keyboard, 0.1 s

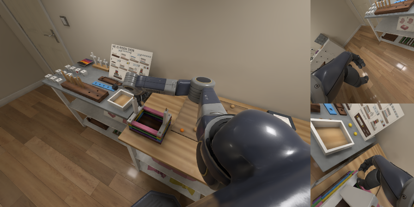R -89 530 513, 11 98 -15, 9 14 99, 21, tips 15 29 124, 24 64 125, 7 67 126, -10 41 57, -21 41 52. L -537 401 -21, 0 100 0, 70 0 -72, 32, tips 15 -23 124, 23 -70 125, 7 -70 125, -10 -40 66, -22 -39 59. Base. Head -34 46. Camera 651, 0 72 69, 100 0 0

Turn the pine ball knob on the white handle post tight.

R> e12 x15 little -1 1 -1
